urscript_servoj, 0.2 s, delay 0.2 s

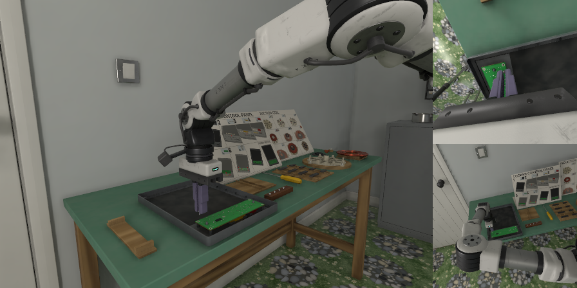R joints -53 105 112 94 75 68 -99, 771 94 54, 0 -1 -100, 90 -44 0, 5. Torso joints 606. Base. Camera 529 595 299, 36 -92 -16, -93 -37 -2
servoj([-0.9288, 1.8283, 1.9535, 1.6427, 1.3121, 1.1787, -1.7235])
rq_move(243)
set_torso([0.606])
set_base([0.000, 0.000, 0.0000])

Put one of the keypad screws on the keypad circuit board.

servoj([-0.9498, 1.8189, 1.9599, 1.6574, 1.3419, 1.1363, -1.7255])
rq_move(255)
